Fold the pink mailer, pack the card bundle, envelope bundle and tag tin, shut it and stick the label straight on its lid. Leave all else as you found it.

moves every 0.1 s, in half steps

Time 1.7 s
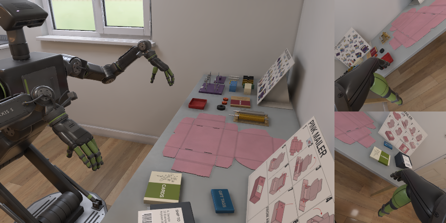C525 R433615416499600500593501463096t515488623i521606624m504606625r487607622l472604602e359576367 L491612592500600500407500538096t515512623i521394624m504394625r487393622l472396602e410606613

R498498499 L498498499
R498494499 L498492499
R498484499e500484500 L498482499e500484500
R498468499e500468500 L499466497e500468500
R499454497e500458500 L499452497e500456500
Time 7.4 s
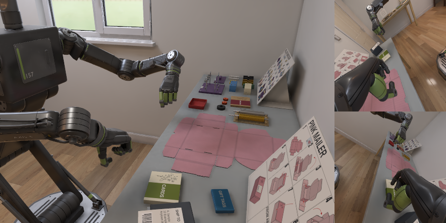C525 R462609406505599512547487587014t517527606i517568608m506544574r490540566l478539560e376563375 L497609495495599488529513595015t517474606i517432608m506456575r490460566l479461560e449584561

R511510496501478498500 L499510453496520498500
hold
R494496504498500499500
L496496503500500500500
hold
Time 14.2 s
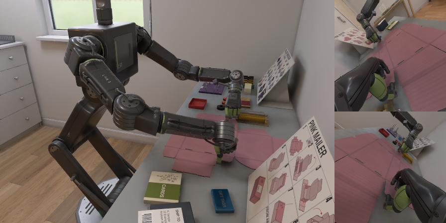C525 R549638450504599513532487594018t517523608i517568608m506544574r490540566l478539560e470577420 L574638525496599487531513594017t518477607i517432608m506456575r490460566l479461560e520592586

R510458538 L486460466t500494498
R513462547t500508497e516482504 L482462455t500493498
R517472555t500508498 L479470447
R517480560502498501500t500507499 L479480443496500503500t500494499
R519490561511498496500 L479490440488500505500t500496500
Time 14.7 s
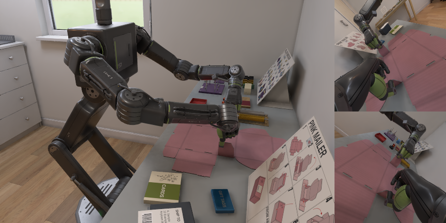C525 R553629463504599514531485594009t517532603i517568608m506544574r490540566l478539560e474573421 L570629513495599485531516594010t518469603i517432608m506456575r490460566l479461560e521591582

R518498558521500493500t500500501 L478498442480500508500
R516512557527500491500t500498502 L479512445473500509500t500502502
R514524552527500491500t500496503 L480524450470500510500t500504503
R511536541527500491500t500495504 L484534461470500510500t500504503
R507542530527500491500t500496503 L487540473473500509500t499504503
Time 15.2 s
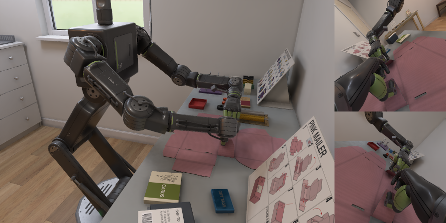C525 R558635476512592538529461587012t517529606i517568608m506544574r490540566l478539560e476582430 L565635499487592462529540587012t517471606i517432608m506456575r490460566l479461560e518596575

R502546519519500494500t500496502 L490544484482500504500
R498542513 L494540490t500503501
R498530508 L496530494497500501500
R497518505t500498500 L497516496
R496508503 L497506501502500501500
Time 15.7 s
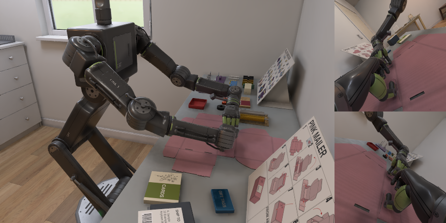C525 R558641479514590542528456585015t517526607i517568608m506544574r490540566l478539560e478587437 L564641497486589457528545585015t517474607i517432608m506456575r490460566l479461560e517596570

R496488498497500501500e494492481 L497488505504500500500
R490448488489500504500t501499500e482470446 L498448517513500497500e503504539
R476410481481500506500 L489412530520500492500e507500557
R441420479479500507500t500501499 L463420551521500493500t500500499e495508573
R410454479481502506500 L438456570519500494500
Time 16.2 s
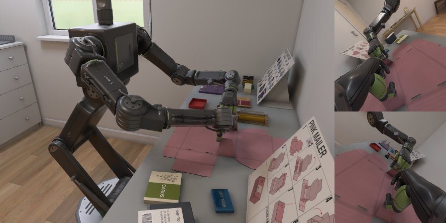C525 R550628474509595528530470591015t517525607i517568608m506544574r490540566l478539560e472578422 L561627505491595471530530590015t517474607i517432608m506456575r490460566l479461560e517597582

R395486481487500504500 L428488580515500496500t500499499
R394504480489498504500 L428504582513500497500
R396520479491500504500 L429520583510502498500
R398526476491500504500e422486459 L432526582508502497500
R396530475491498504500e422484463 L434530583507500499500
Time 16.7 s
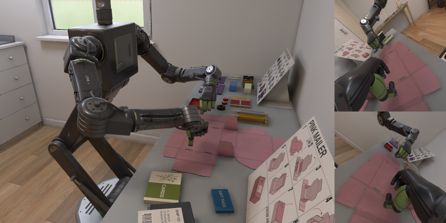C525 R522631467506598518531481593015t517526606i517568608m506544574r490540566l478539560e449574406 L542631528494598481531520593015t517474606i517432608m506456575r490460566l479461560e504603606

R396530475494498504500e421484470 L434530583507500499500
R396532475494500504500 L434530583508502497500
R405528475492500503500 L439526577508502497500
R440518486 L461518547
R479504496 L487506516502500501500
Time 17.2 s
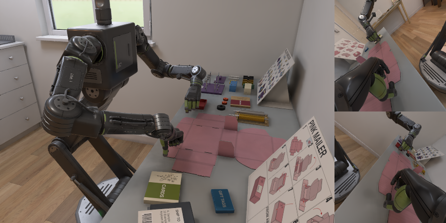C525 R500638461504599513531486594015t517526606i517568608m506544574r490540566l478539560e430570400 L528638545496599486531514594015t517474606i517432608m506456575r490460566l479461560e489601625

hold
hold
hold
hold
L495498502
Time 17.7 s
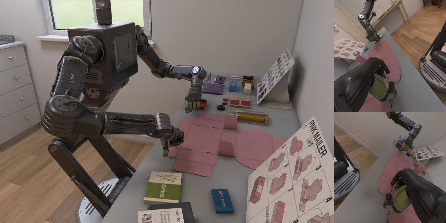C525 R501638461504599513531486594015t517526606i517568608m506544574r490540566l478539560e430570400 L528638545495599487531514594015t517474606i517432608m506456575r490460566l479461560e489601625

R497496501
hold
L499496502
hold
hold
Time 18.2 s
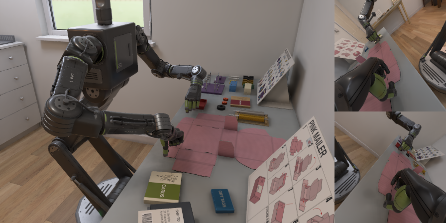C525 R500637461504599513531486594015t517526606i517568608m506544574r490540566l478539560e430570400 L528638545495599487531514594015t517474606i517432608m506456575r490460566l479461560e488601625

R496522503 L495522497
R495544502500498500500 L493544496500498500500
R497544501 L493544496
R499528502 L495528497
R501512507 L496514496
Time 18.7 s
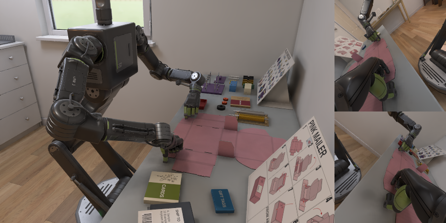C525 R500646461504599513530486594015t517526606i517568608m506544574r490540566l478539560e431574401 L527646545495599487530514594014t517474606i517432608m506456575r490460566l479461560e486604624

R501502512 L496502491
R504502515 L494500486t500500501
R505502516t500500501 L495500484
R503502513 L496500489
Rt500501501
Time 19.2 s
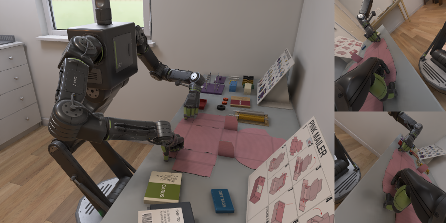C525 R501646464504599513531487594016t517525606i517568608m506544574r490540566l478539560e433574402 L526646542496599487530513594016t518475607i517432608m506456575r490460566l479461560e487604623

L496502494
hold
R501502507t500502501 Lt499498500
R501496507t500503500 L496496496
R501490507t500503500 L496490496t499497500
R502484505t500504500 L496484496
R503478508t500505499 L496478494
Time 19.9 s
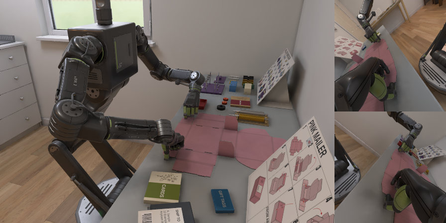C525 R501644464504599513531486594018t517523608i517568608m506544574r490540566l478539560e433574402 L526644542496599487530514594017t517476608i517432608m506456575r490460566l479461560e487604623

R502472510t500506498 L496472491t500495498
R502468514 L493468487t500494497
R504464520t500508497 L491464482
R506460528t500509496e515486496 L487462476t500493497
R510460538 L486462466t500492497
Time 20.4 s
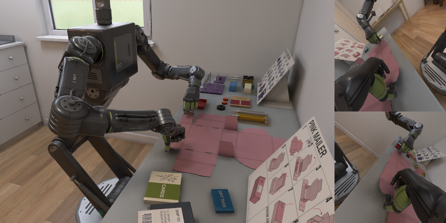C525 R502635467504599512531487594018t517523607i517568608m506544574r490540566l478539560e434571401 L525635539496599487530513594017t517476606i517432608m506456575r490460566l479461560e489603623

R513464547t500510496 L483464458t500492497
R515472555t500510497 L480472450t500492498
R518480558503500499500t501507500 L480482445t501494499
R519488561513500497500 L479490443489500504500
R517496560521500493500t501499503 L479496443479500507500t501501502
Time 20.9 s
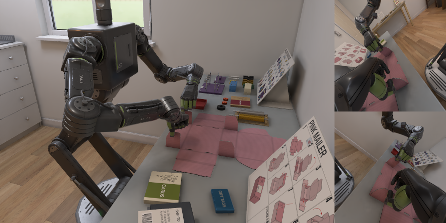C525 R507629481505598518530481593007t518534603i517568608m506544574r490540566l478539560e442572403 L521629525494598482530519593008t517467602i517432608m506456575r490460566l479461560e494606615

R516510557527500491500t500497503 L479510445473500509500t501503503
R514524552527500491500t500496503 L479522449470500510500t501504504
R510536538527500491500t500495503 L484536461470500510500t500505504
R506544528525500490500t500495502 L489542472473500509500t500504503
R504546518517500493500t500495502 L493544483482500504500t500504502
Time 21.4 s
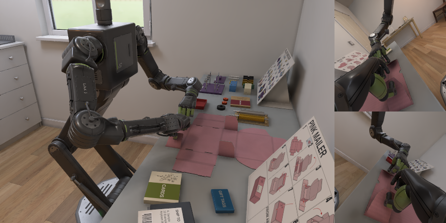C525 R510637493512590541528457586013t517528607i517568608m506544574r490540566l478539560e442585409 L517637513486590459528543586013t518473607i517432608m506456575r490460566l479461560e485613609

R503544513509500496500t500496501e499530520 L496542489490500502500
R501532507e503516513 L496530494
R498518504t500498500 L498518499t500501500
R497508501499500502500 L497506501503500499500
R499488497496500503500t500498500 L503488504506500501500t500501499
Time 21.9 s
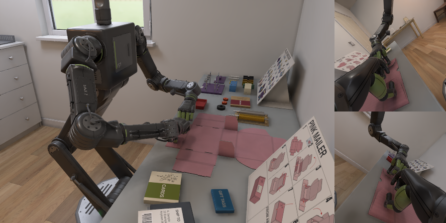C525 R511640494513590541528457586014t517527607i517568608m506544574r490540566l478539560e442588411 L516641512487590458528544586014t517474607i517432608m506456575r490460566l479461560e483615607

R508452484488498505500 L517450511513500497500
R517418466481500506500 L535420520521500493500
R531430442479500507500t501500500 L560432528521500493500e565466495
R544462426481500506500t500501500 L580462536519500494500t500499500
R548486412484500505500 L590486543516500495500
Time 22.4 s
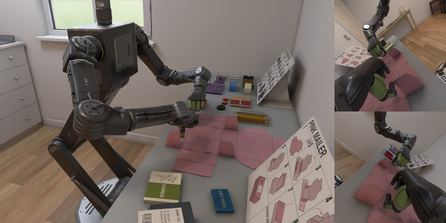C525 R519628479508596526530473592016t517525607i517568608m506544574r490540566l478539560e447576406 L532628520492596474530527592015t517474606i517432608m506456575r490460566l479461560e497608607

R540500406487500504500 L588502553513500496500
R520510403489500504500e499486493 L576512567511500496500
R503520401492500503500e487486489 L562518578508500497500
R492524400492500503500 L554524585506500496500
R488526398492500503500 L550528588506500496500
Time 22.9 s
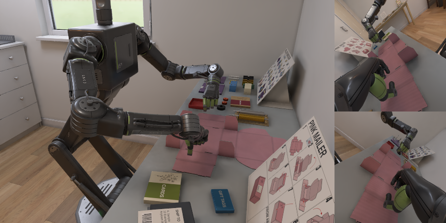C525 R522633452505598517530482594015t517526607i517568608m506544574r490540566l478539560e446573404 L550633540494598483530518593015t517474606i517432608m506456575r490460566l479461560e504601611

R487528400492500503500 L552528589508500497500
R489526405493500501500 L548524582508500497500
R493516443 L529514550
R496506482497500501500 L509504518
hold
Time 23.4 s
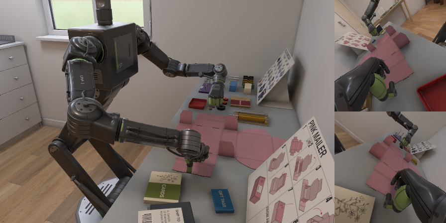C525 R521638436504599514530486594015t517526607i517568608m506544574r490540566l478539560e443573404 L559638554495599486531514594015t517474606i517432608m506456575r490460566l479461560e505597615

R499496502
hold
hold
R501498503
L499498497
hold
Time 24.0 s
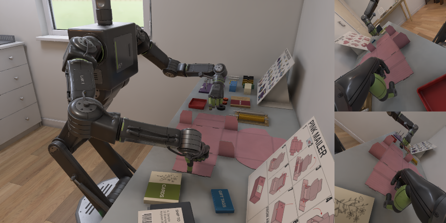C525 R521637436504599513530486594015t517526607i517568608m506544574r490540566l478539560e444573404 L559638553496599487531514594015t517474606i517432608m506456575r490460566l479461560e506597615

hold
hold
R500522500 L500522500
R503544499 L500544500
R502544501 L498544499500498500500
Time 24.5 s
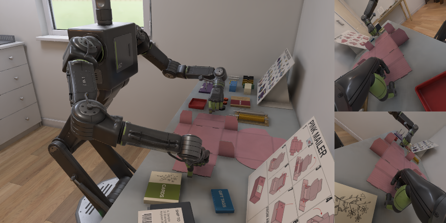C525 R522644436504599514530486594015t517526607i517568608m506544574r490540566l478539560e445575405 L559644553495599487530514594015t517474606i517432608m506456575r490460566l479461560e505598613

R501528503 L498528499
R501512507 L496512496
R501502512 L496502491
R503502517e508496502 L494502486
R503502517t500501500 L495500484
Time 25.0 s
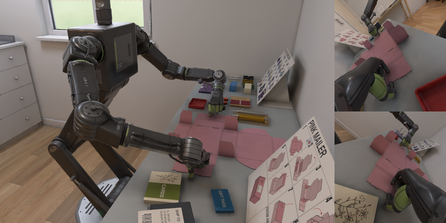C525 R523646438504599513531487594016t517525606i517568608m506544574r490540566l478539560e447577406 L558646551496599487530514594015t517474606i517432608m506456575r490460566l479461560e505599612

R503500513 L495500488
Rt500502500
hold
Lt499497499
Rt500504499
R498496508 L496496496
R499488506 L495488497t499496499
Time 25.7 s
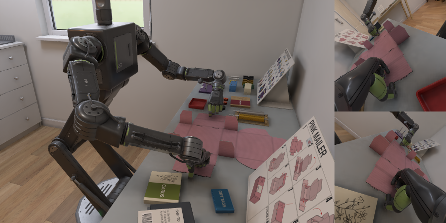C525 R523645438504599513531487594017t517524607i517568608m506544574r490540566l478539560e447576406 L558646551496599487530513595017t517476607i517432608m506456575r490460566l479461560e505600612

R501480507t500505499 L494480495
R500472509 L495474493t500495498
R500470513t500506498 L494472490
R501472516t500507497 L493472487t500494498
R504472520 L492472485
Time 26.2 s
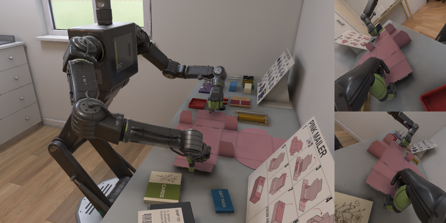C525 R523639439504599513531487594018t517523607i517568608m506544574r490540566l478539560e446574405 L558640549496599487529513595017t517476607i517432608m506456575r490460566l479461560e505599613

R504472522t500508497 L491474482t500493497
R505474525t500509497 L492476480
R504482520t501509497 L493482483t501492497
R496502498t501509497 L498502504
R490524475 L507522526t501493498
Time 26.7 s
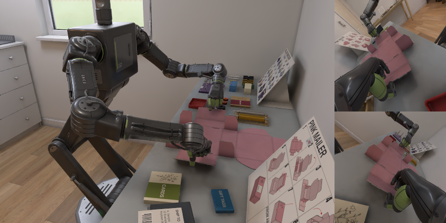C525 R523637439504599513531487594013t517528605i517568608m506544574r490540566l478539560e446573404 L558637549496599487530514595013t517473605i517432608m506456575r490460566l479461560e506598613

R488540474 L507538530t501494499
R490544484 L504542520
R493534492t500496502 L502534510t500503502
R498520499t500494502 L499522502t500505502
R502508510t500495502 L495510493t500505502
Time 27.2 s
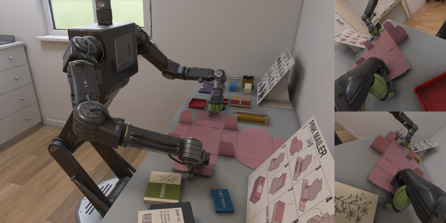C525 R522645437504599514530486594013t518528606i517568608m506544574r490540566l478539560e446577406 L559646552496599487530514594012t518472606i517432608m506456575r490460566l479461560e504599612

R504500515 L493500487
R502488514t500499501e505490498 L493486487
R503476513 L494476490
R504468515 L495468488t499499499
R503468517t499501499 L496468487
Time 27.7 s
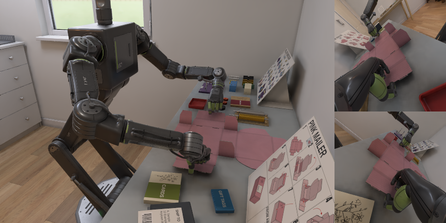C525 R523641439504599513531487594016t518525608i517568608m506544574r490540566l478539560e446575405 L558641550496599487530514595016t518475608i517432608m506456575r490460566l479461560e505599612

R502476514t499502498 L496478489t499498498
hold
Rt499503498 Lt499497498
L497498496
R501496507t499503499 L496496496
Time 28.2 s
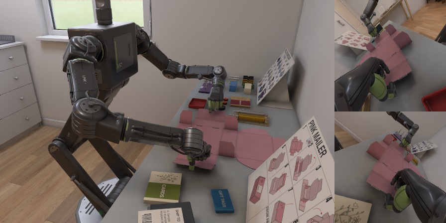C525 R523639440504599513530486594016t517525606i517568608m506544574r490540566l478539560e446574405 L557639549496599487530514594016t517475606i517432608m506456575r490460566l479461560e505598612

R502482514t500503499 L495482488t499497499
R506470523t500504499 L493470479
R509466531 L488464470
R512466539 L486468462t500496499
R513472547 L484474456
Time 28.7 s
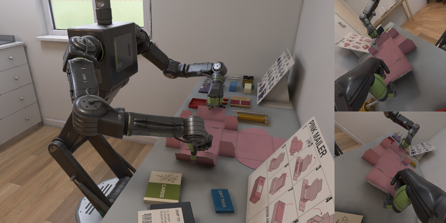C525 R525632446504599513530486594015t517526606i517568608m506544574r490540566l478539560e447572405 L556632543496599487530514594015t517474605i517432608m506456575r490460566l479461560e506598611

R511482541t500504499 L486482462
R503496513t500504500 L495496488t500497501
R492508480 L505508521
R486520466 L509520536t500499501
R485524463t500501501e493500496 L511522537
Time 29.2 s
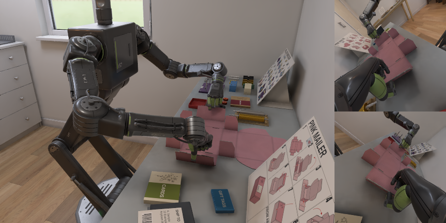C525 R525633444504599513530486594012t517529606i517568608m506544574r490540566l478539560e447572405 L556634544496599487530514594013t517472606i517432608m506456575r490460566l479461560e506598611

R485510463t500500501 L512508539
R487492462 L512492539t501500500
R491488478t500498500 L504488527t501501500
R496492491 Lt500502500
Rt500498500
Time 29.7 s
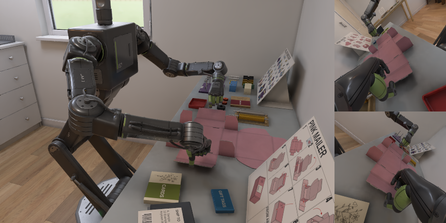C525 R523633438504599513530486594014t517527606i517568608m506544574r490540566l478539560e445571403 L558633551496599486530514594014t517473606i517432608m506456575r490460566l479461560e506597614

R498498499
hold
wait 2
R496498503
hold
R497500501
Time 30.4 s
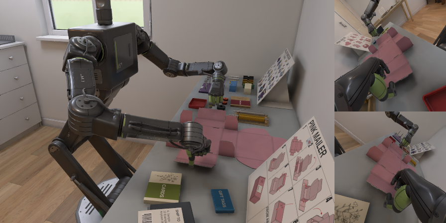C525 R523633438504599513530486594014t517527606i517568608m506544574r490540566l478539560e445571403 L558633551496599487530514594014t517474606i517432608m506456575r490460566l479461560e506597614

hold
hold
R499488506513498496500t499488502i499511501 L499488502487500504500t499511502i499488501
R499482511525498490500t499484510i498520514 L497484501474500507500t498516510i497480514
R500502513527500491500t498480516i498520517 L496502496473500509500t498520516i498480517
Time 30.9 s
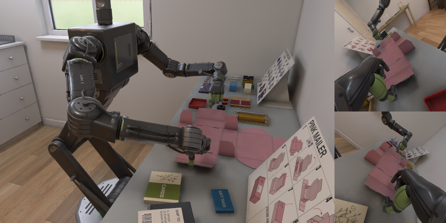C525 R523631440508597525529474592035t516514614i515584618m506544574r490540566l478539560e444573404 L558632550493597475529526592035t516486614i515416618m506456575r490460566l479461560e505597614

R502526514521500493500t500484514 L495524488479500507500t500517514
R505530521513500496500t501490507i500506504 L492530480487500504500t502511507i501494504
R508518529t500496502 L489518472t500504502
R514490547 L482490455
R519464565 L477464439
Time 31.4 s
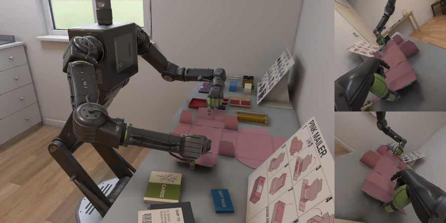C525 R526635449510594533528466590055t516499624i515594625m506544574r490540566l478539560e445578407 L555635541490594467528534590055t515501624i515406625m506456575r490460566l479461560e503601610

R519452561e519482498 L479454440
R514454552t499502500 L483456449
R513458545 L486460457
R513464542 L484464461
R512470544500500500500t500504501 L483470458500500500500t500495501
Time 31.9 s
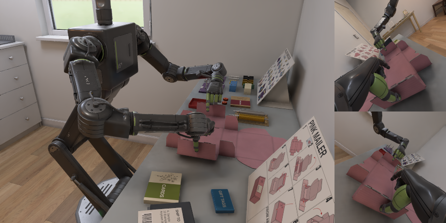C525 R530624461510594532528467590056t515497624i515594625m506544574r490540566l478539560e449574406 L551624528490594468528534590058t515504624i515406625m506456575r490460566l479461560e506602606

R513476547497500501500 L484478456503500499500t500494501
R513484549493500501500t500506501 L484484456508500497500t500493501
R513490542490500502500 L486490462511500496500t500492501
R502494510t501508501 L496494491t500492501
R488498474502500501500t501508501 L506500528497500501500t500492501
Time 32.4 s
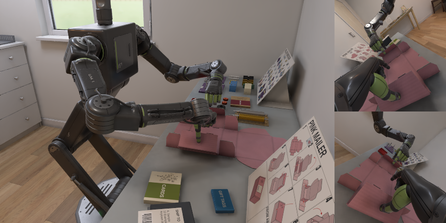C525 R532621468508596527529472592054t515500624i515594625m506544574r490540566l478539560e455572408 L549621522492596474529528592054t515500624i515406625m506456575r490460566l479461560e509601601

R481508448505500498500 L515508555495500502500
R478514437505500498500e470500487 L518514563495500502500
R477510435 L519510565
R479494440 L519494561t500498500
R486456462497500501500t500501500 L513456542503500499500
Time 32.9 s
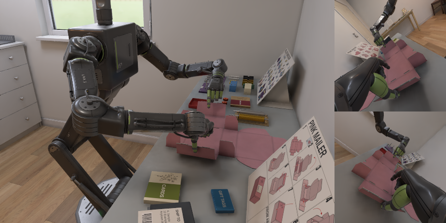C525 R527622452509595529529470591049t515504625i515594625m506544574r490540566l478539560e447572404 L554622537490595471528531591049t515495625i515406625m506456575r490460566l479461560e506599609

R494424490492500503500t500497500 L503424513506500496500t500503500
R511426537490500502500t500496500 L486428466509502496500t500504500
R524450577492500503500e547478510 L472454426510500498500
R530474600494500504500e559490521 L468476403507500499500
R530488596495500502500e559496525 L470488407505500498500
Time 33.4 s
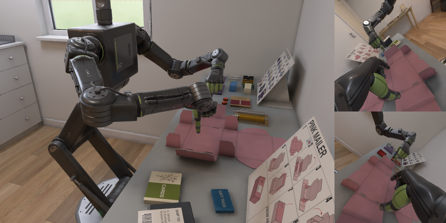C525 R531608468506597522529477593053t515501625i515594625m506544574r490540566l478539560e454566405 L549609522492597478529523593053t515499625i515406625m506456575r490460566l479461560e513596604

R517496560 L479494443
R504496522 L489496481
L496498500
hold
hold
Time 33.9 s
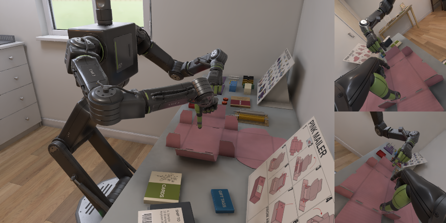C525 R533608473507597521529478593053t515501625i515594625m506544574r490540566l478539560e458565407 L547608518493597479529523593053t515499625i515406625m506456575r490460566l479461560e514596599

R498500499
R498500499 L499500502
R498500499
L498498504
hold
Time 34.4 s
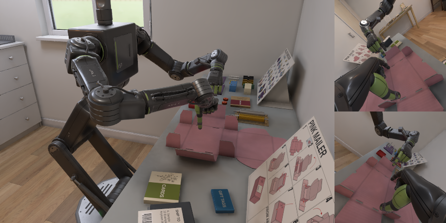C525 R533608472507597521529478593053t515501625i515594625m506544574r490540566l478539560e458566407 L548608518493597478529523593053t515499625i515406625m506456575r490460566l479461560e514596599

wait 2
Lt500501499
Lt500504500i500497500
Lt500508500i500492500
Lt500511499i500490499
Lt500508498i500493498
Lt500505499
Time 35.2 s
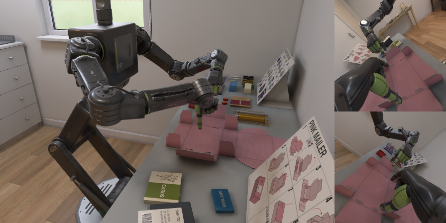C525 R533608472506597521529478593053t515501625i515594625m506544574r490540566l478539560e458566407 L548608518493597478529523593069t515511623i515397625m506456575r490460566l479461560e514596599

hold
hold
hold
R463506506489500495500 L486516479503500499500t500489501i500511500
R427514513479502492500 L473534460t500484501
R411516513474502489500 L465540449504500497500t500485501i500510500
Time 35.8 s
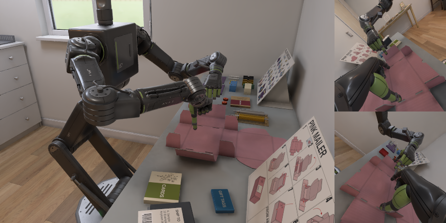C525 R526610473510599514529484594053t515501625i515594625m506544574r490540566l478539560e453564404 L545612514493598480529522593055t515502624i515408626m506456575r490460566l479461560e513598597

R411516513475502487500 L467540450505500498500t500487500i500510499
R412516514477502488500 L469540451505500498500t500487500i500512500
R419516515478502491500e461482485 L471538454t500487500i500511500
R450508511485500495500 L482522473t500489500i500512500
L493506492t500491500i500512500
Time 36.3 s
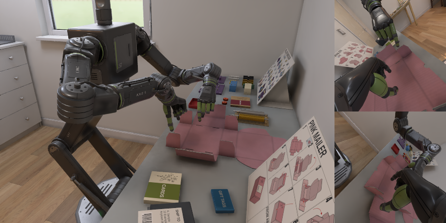C525 R506614475520598494530500595053t515500625i515594625m506544574r490540566l478539560e441560399 L538622502494598483530518594027t515483624i515424625m506456575r490460566l479461560e511603590

R499500502500500500500 Lt500492500i500511500
Lt500491500i500505500
L499498502t500497499i500505499l500500499
Lt502483495i503519494m500500498r500500498l500500498
Lt501495499i501505499m500500499r500500499l500500499
